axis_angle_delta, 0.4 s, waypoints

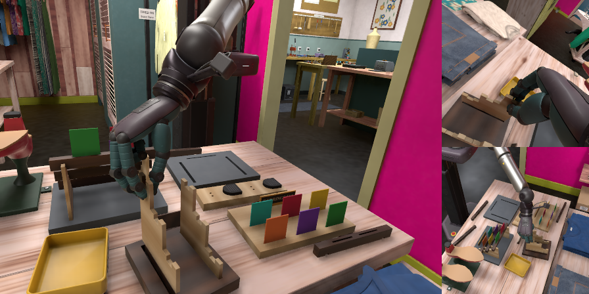R 692 -475 142, 22 -3 -98, 7 -100 5, 1, tips 15 38 124, 23 54 125, 7 53 125, -10 41 57, -22 41 51. Base. Camera 1051 -581 355, -78 51 -36, 52 85 6

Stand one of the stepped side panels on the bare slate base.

position: 0.0 0.0 1.4; rotation: 0.60 0.73 -0.34 0.1; gripper: 0.1; thumb: 0.2 1.9 -0.7; index: -0.2 -1.0 -0.4; middle: -0.2 -1.0 -0.5; ring: 0.0 0.2 -0.1; little: 0.0 0.1 -0.1
base: 0.0 0.0 0.0
